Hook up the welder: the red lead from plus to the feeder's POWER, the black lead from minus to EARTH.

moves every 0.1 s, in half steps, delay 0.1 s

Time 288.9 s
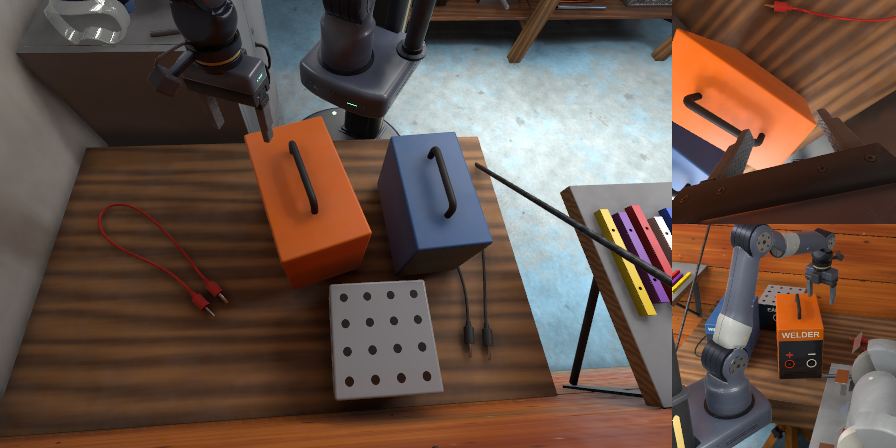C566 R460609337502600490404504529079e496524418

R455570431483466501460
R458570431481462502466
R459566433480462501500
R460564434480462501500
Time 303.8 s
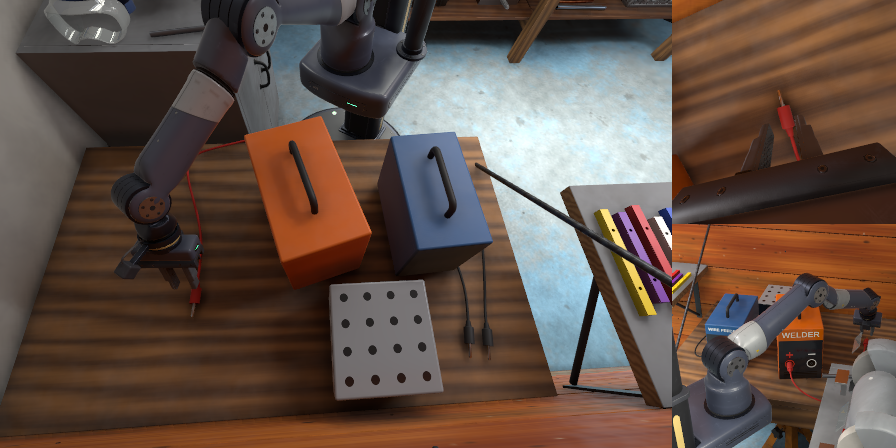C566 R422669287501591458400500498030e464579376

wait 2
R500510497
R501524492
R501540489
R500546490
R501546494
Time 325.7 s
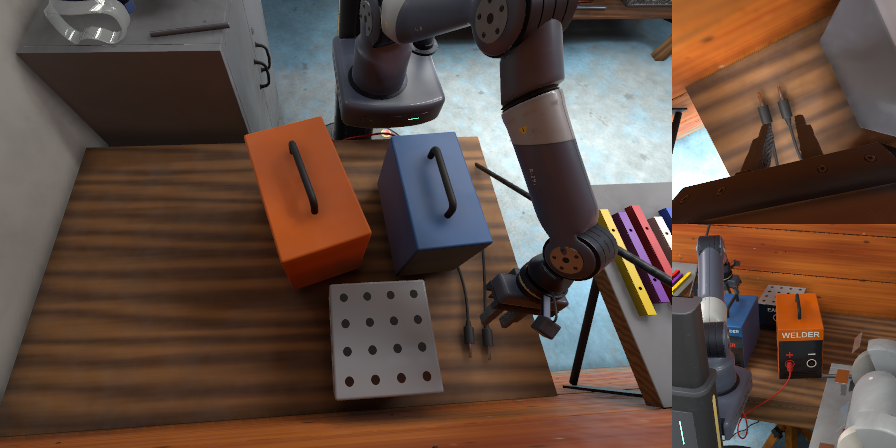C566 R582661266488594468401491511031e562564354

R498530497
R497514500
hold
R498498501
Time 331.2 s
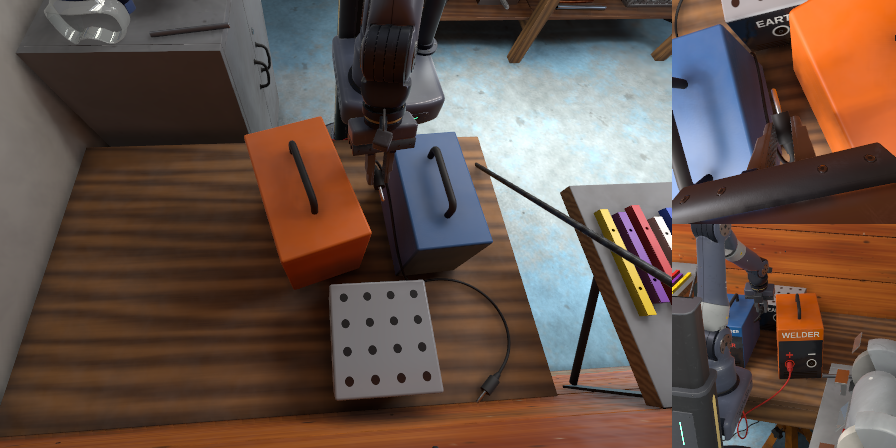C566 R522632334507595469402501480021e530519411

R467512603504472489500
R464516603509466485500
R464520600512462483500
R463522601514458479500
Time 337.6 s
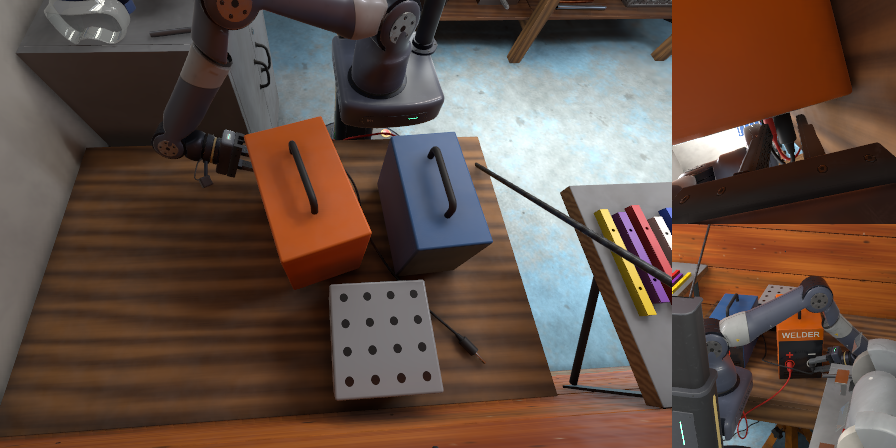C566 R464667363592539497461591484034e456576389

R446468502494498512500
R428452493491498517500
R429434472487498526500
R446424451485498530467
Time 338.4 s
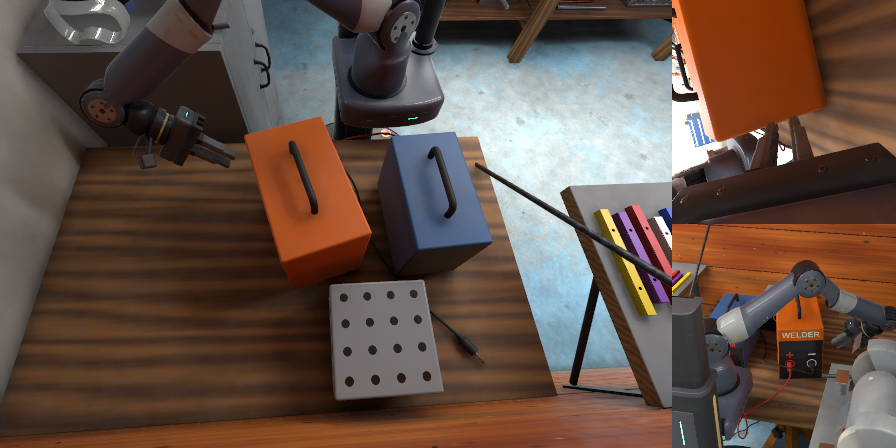C566 R445644350576565492436572472013e464561390

R540430415491502527500
R550434415493502526500
R556440417494502525500
R563444419496502524500
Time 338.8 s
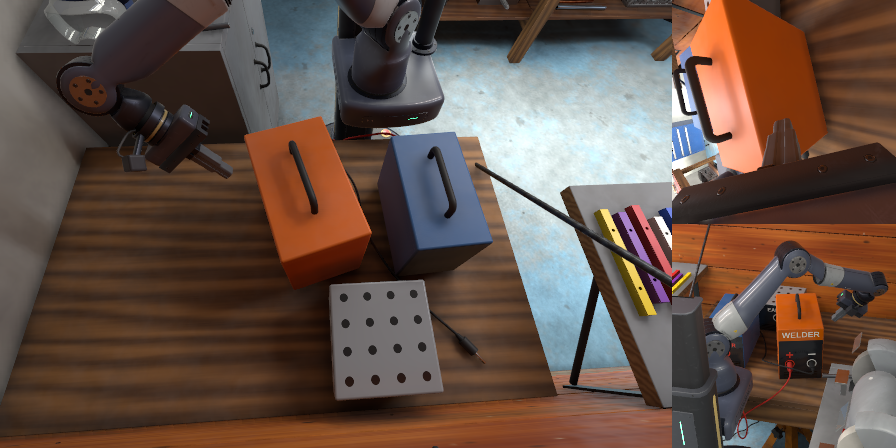C566 R452628331561578486423555469000e478548386

R572450420495504522500
R577458423496504521500
R582466430499504521500
R587474433500502523500
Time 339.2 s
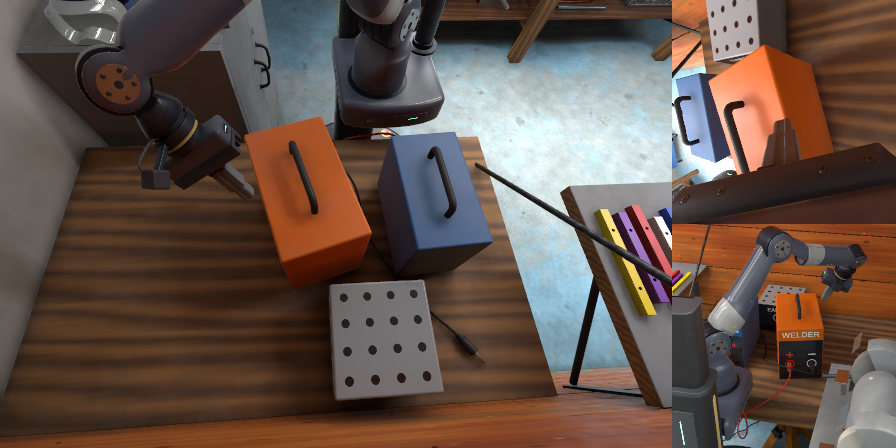C566 R466617313546587483414540469000e493539383

R595484437500502523500
R599494442500504523500
R601508453501504520500
R604520461502504519500
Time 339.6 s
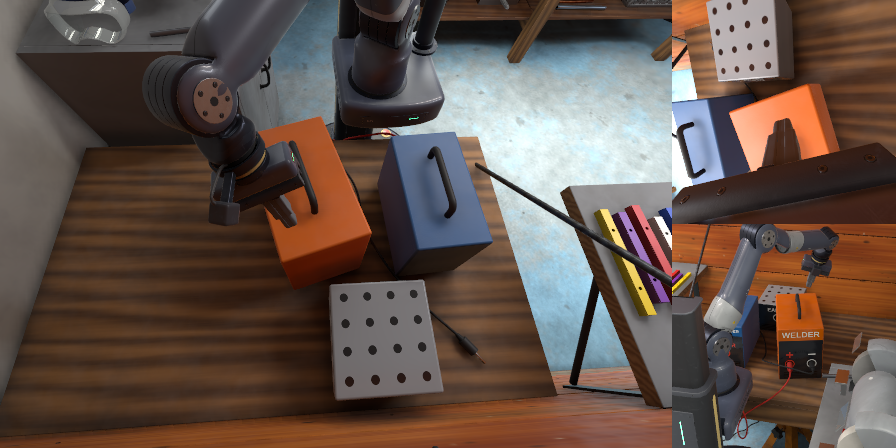C566 R486614298531594483408525471000e507535380

R603532469505502519500
R603542475505502519500
R597556481505502519500
R588564486507502518500
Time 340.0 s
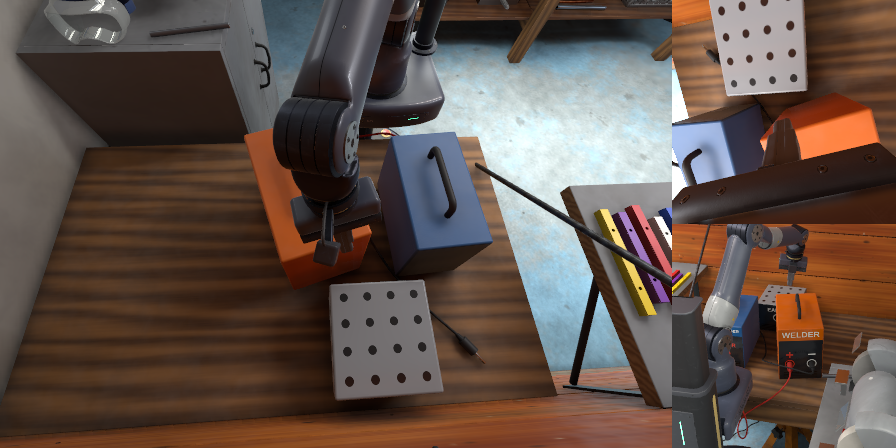C566 R509621291516598486404512474000e519534377

R566564493507502515500
R547560498504502512500
R526546500503502508500
R511530501504500505500
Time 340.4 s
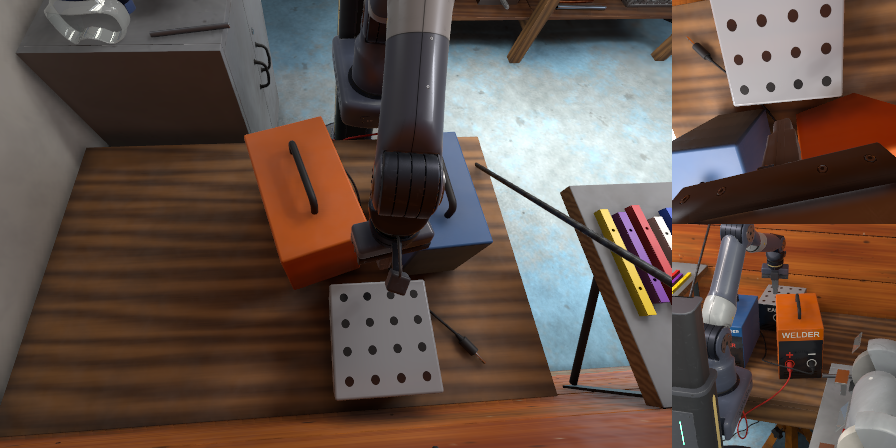C566 R524635288504599490403502476000e528538370

R501512502
hold
hold
hold
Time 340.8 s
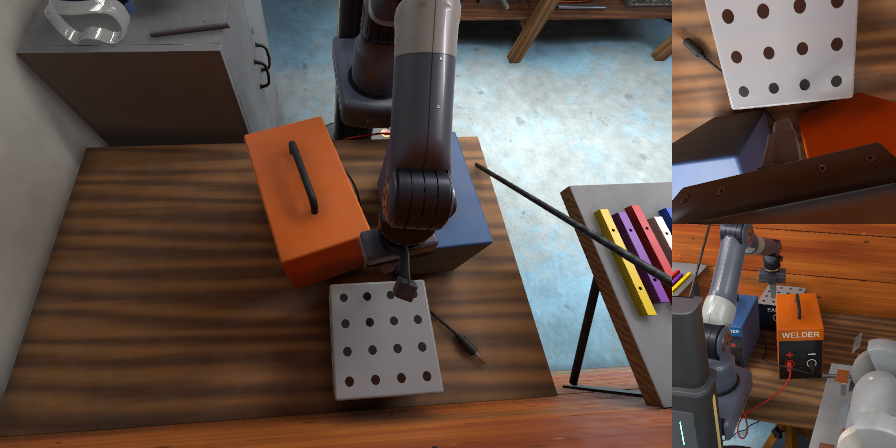C566 R526639288502600492403500476000e529540368

R498500501
hold
R498510501
R497522502
R495538504
R496550501
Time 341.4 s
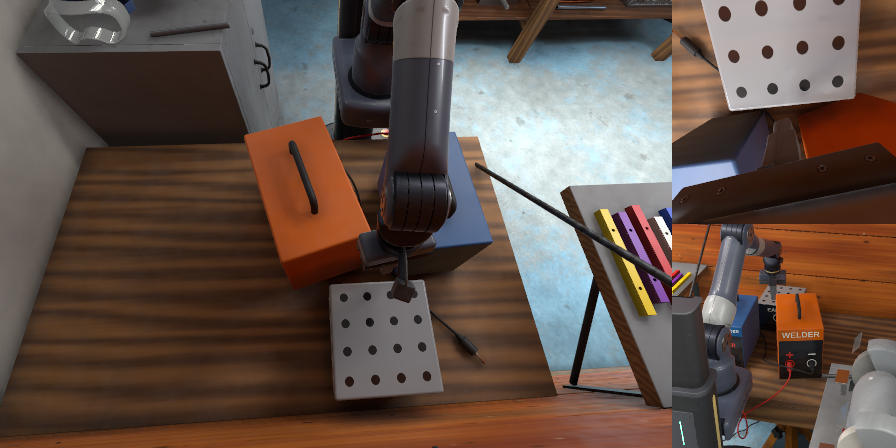C566 R526642289502600492403500476000e529540367

R497556502
R497554502
R498546501
R500538497
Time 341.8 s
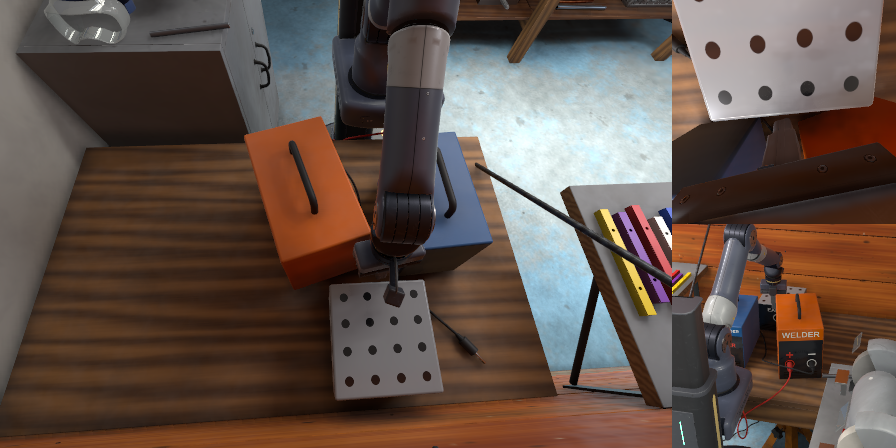C566 R525653289502600492403500476000e528545363

R501526492
R500514487
R500508487
R502508483
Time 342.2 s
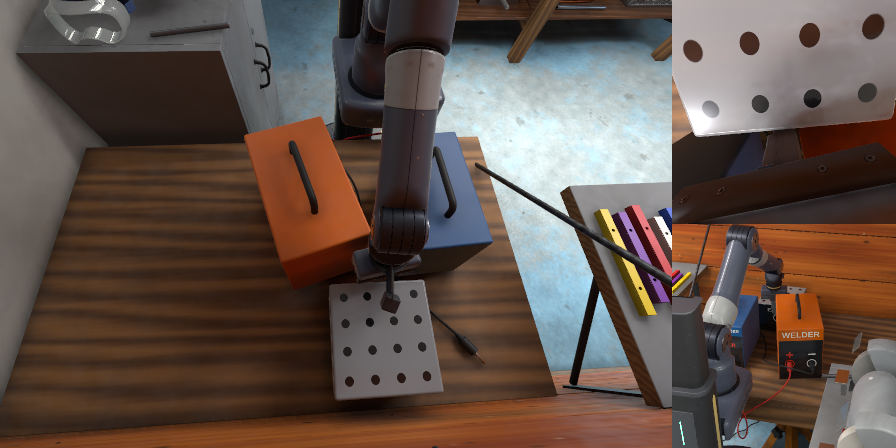C566 R525659288502600492403500476000e528548359

R501508479
R500508474
R502508470
R501508466
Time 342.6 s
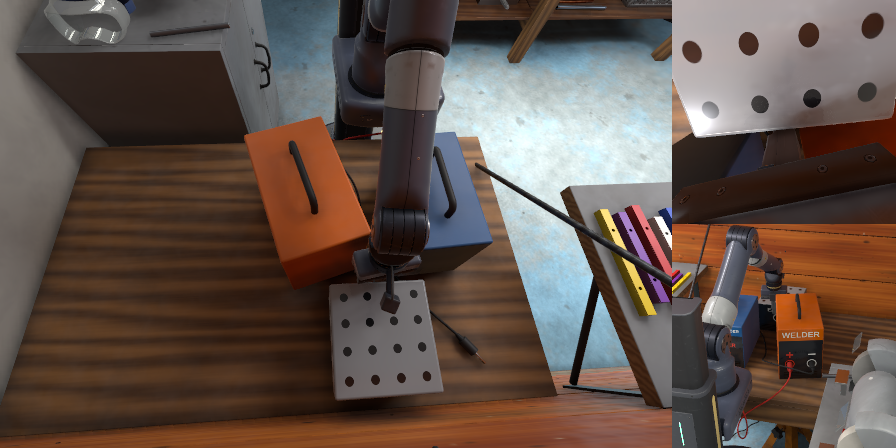C566 R525659288502600493403500477000e528549359

R503508462
R502508458
R503508452
R503508449494496499500
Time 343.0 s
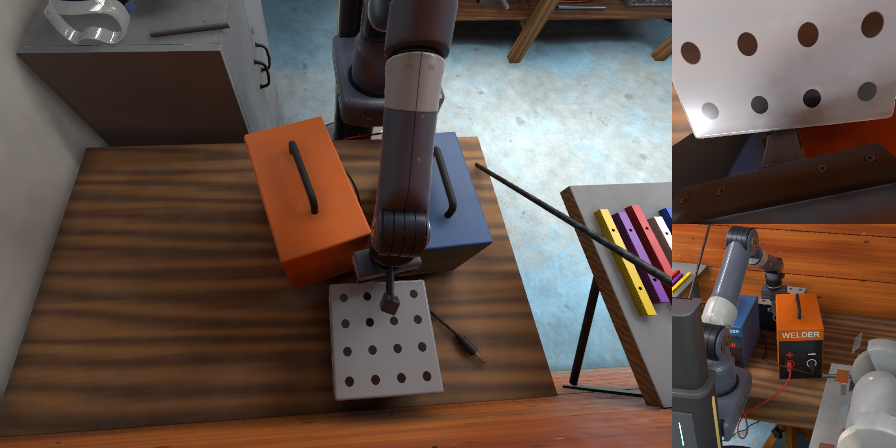C566 R525659288502600494403501478000e528550358

R503508446
R500504497500500500510
R500504500502498499505
hold
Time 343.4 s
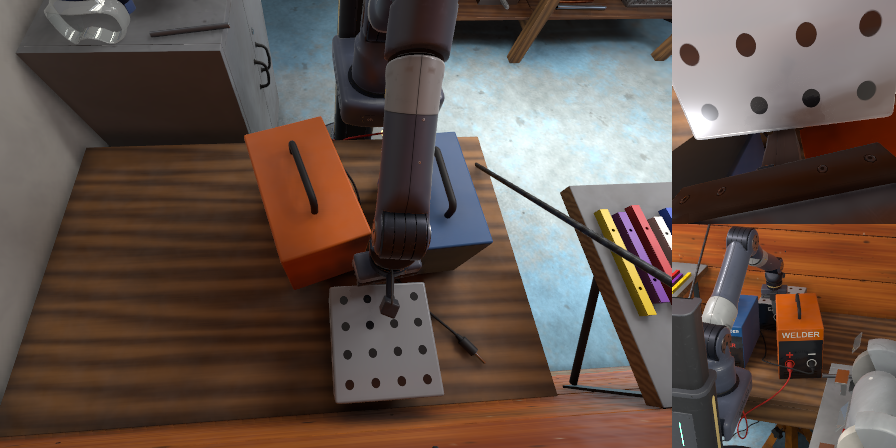C566 R525659286502600493402500479000e528550358

R498500497500498500500
hold
R502500499
R500498500
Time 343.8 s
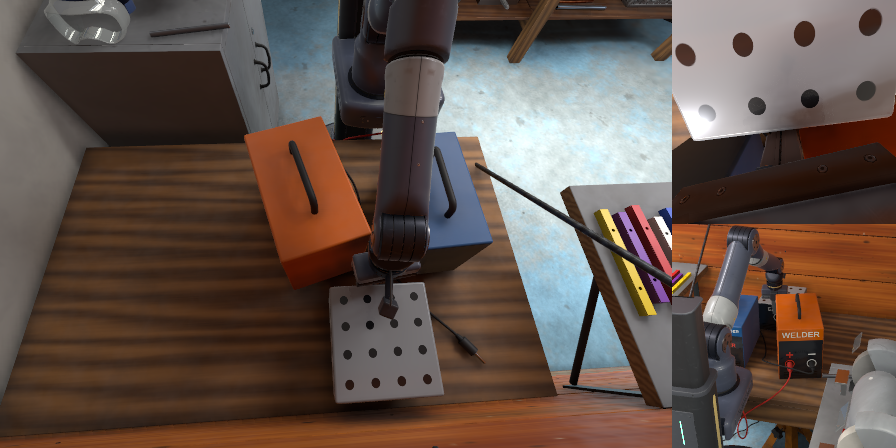C566 R525659287502600495402501479000e528550358

R500498503
R499498511
R499498518
R498498514
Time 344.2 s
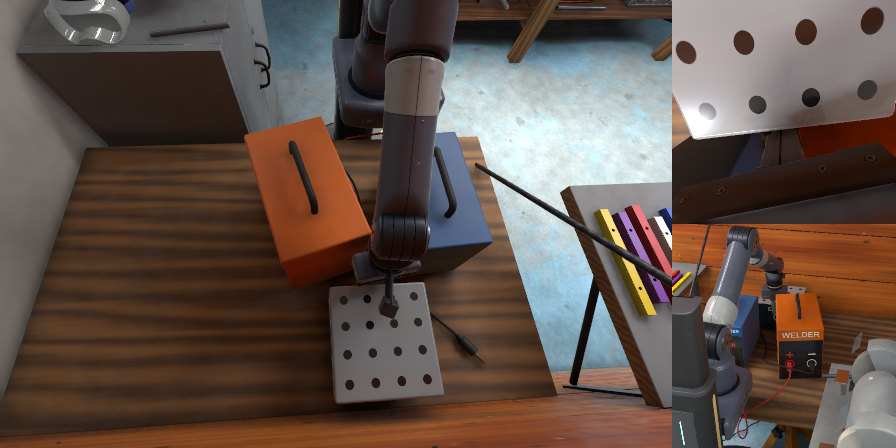C566 R525659287502600495402501478000e528549359

hold
hold
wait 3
R498498504
hold
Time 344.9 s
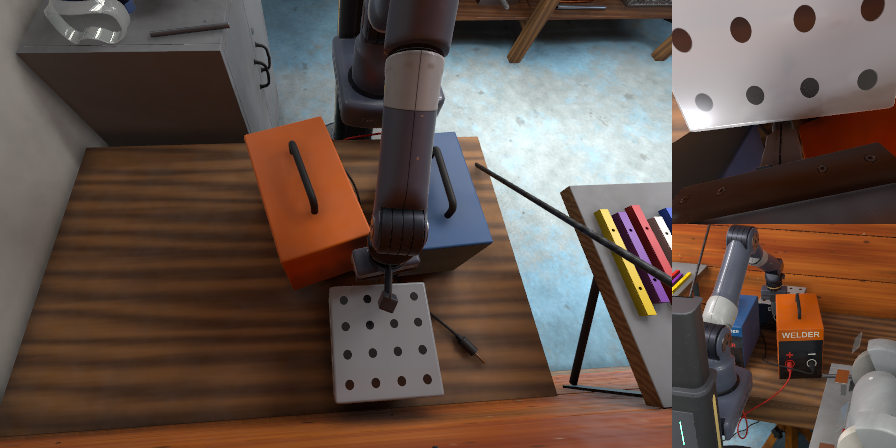C566 R525659289502600495402501478000e528548359

hold
R500500503
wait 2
R502506499
R503516498497500500500
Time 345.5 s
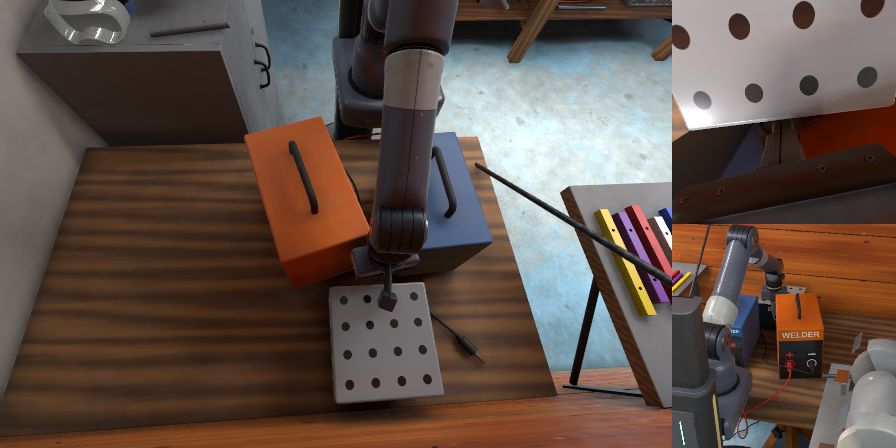C566 R524659289502600495402501478000e528548360

R505530493496500501500
R505536493496500501500
R504534492
R502524493497500500500
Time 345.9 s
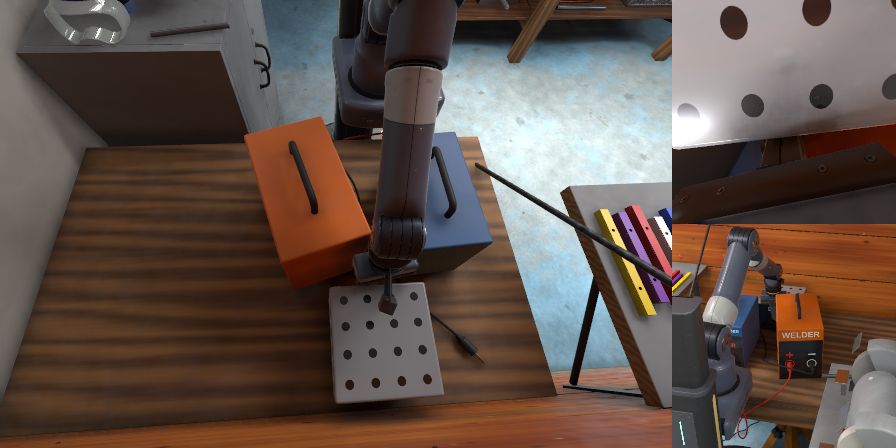C566 R526666288501600492402500478000e528551357

R501514492
R501504492
R500498490
R500496487
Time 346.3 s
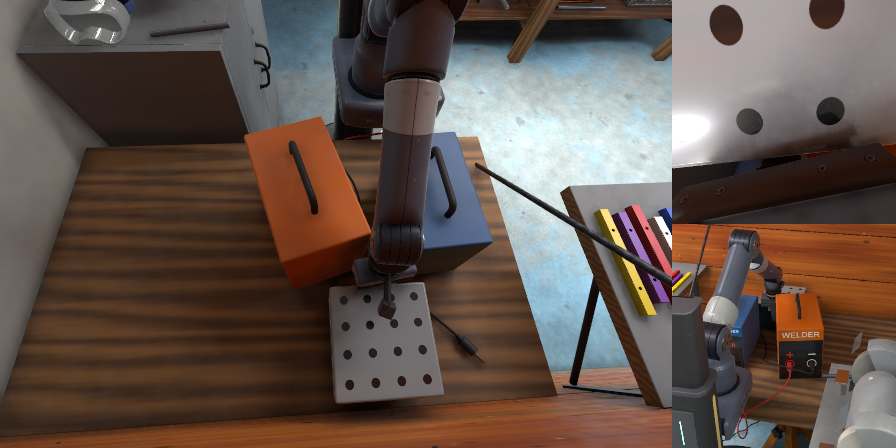C566 R526669287502600492402500479000e528554355

R500494484
R501492482
R501492479
R501490476
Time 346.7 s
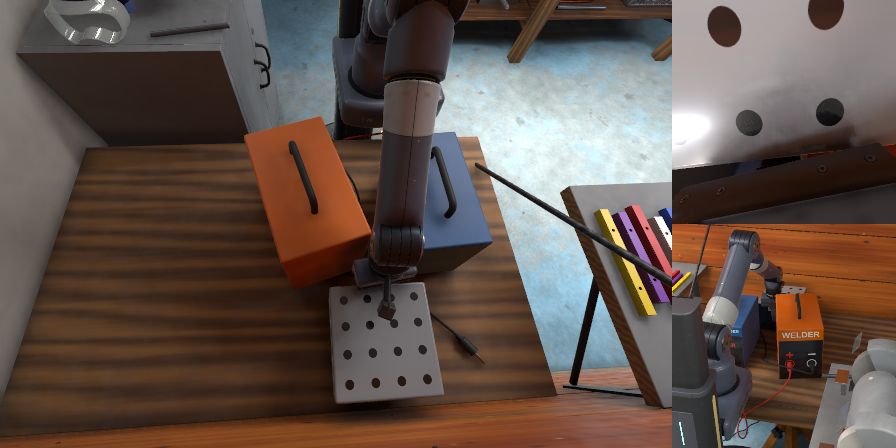C566 R526669287501600493402500479000e528554355

R502490473
hold
R500490472494498499500
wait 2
R500492487
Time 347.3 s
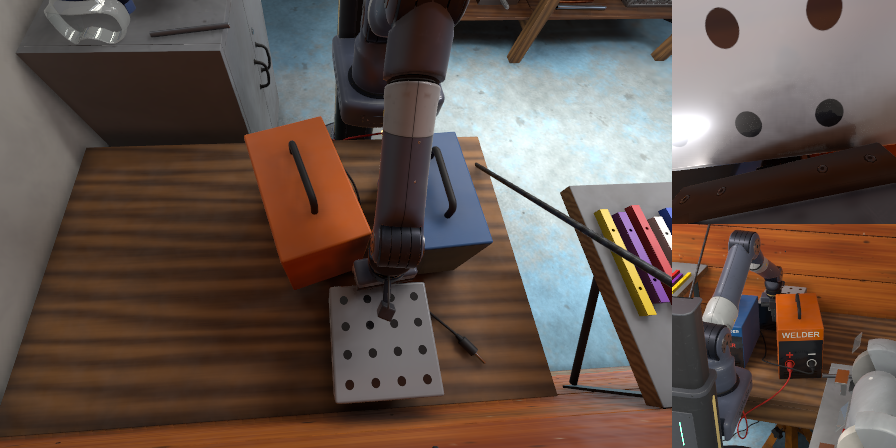C566 R526669287501600494402500480000e528555354

R500494500
R499494506
R499492508
R499482508
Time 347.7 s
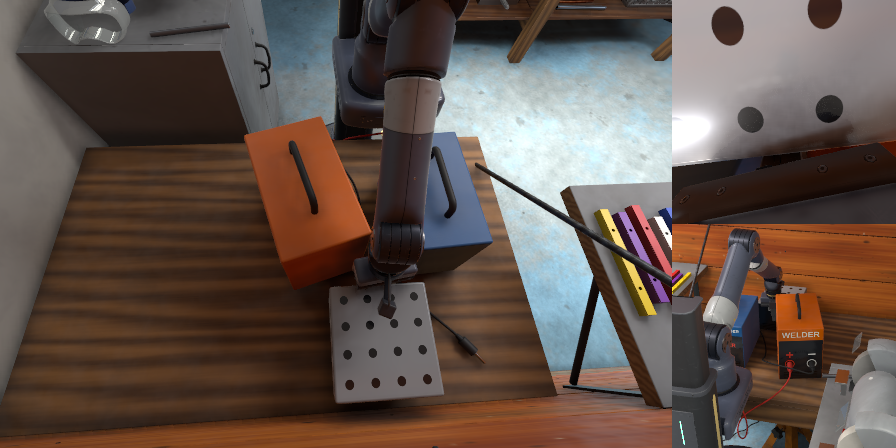C566 R526669287502600491402500479000e528553355

R499464506
R499436506
R500410510
R501392514
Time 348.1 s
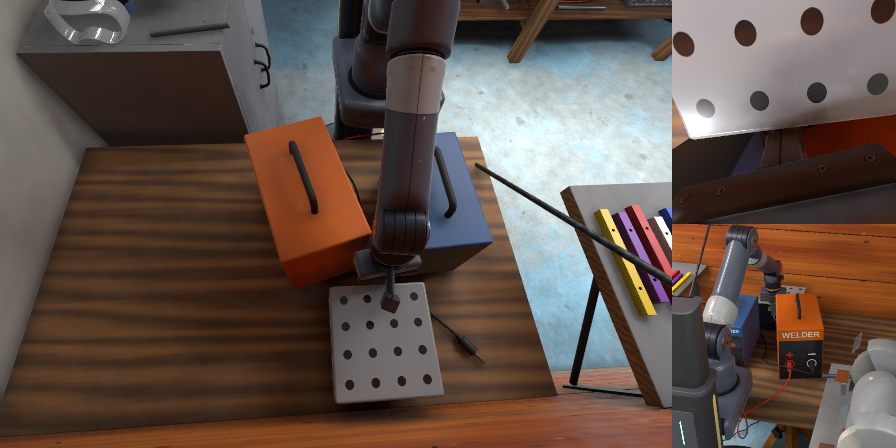C566 R526658288502600491402500479000e529549359

R507390518501498502531
R518390516498492504500
R535400508498486507500
R560450483498482507500
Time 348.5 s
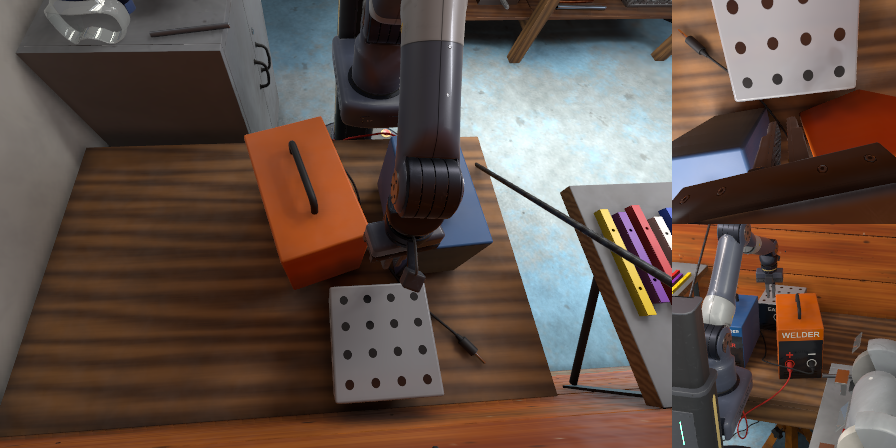C566 R529635291500600490403497475016e530537371

R582502455498480507500
R586540441497480505500
R584552438497480502500
R578558438496480501500
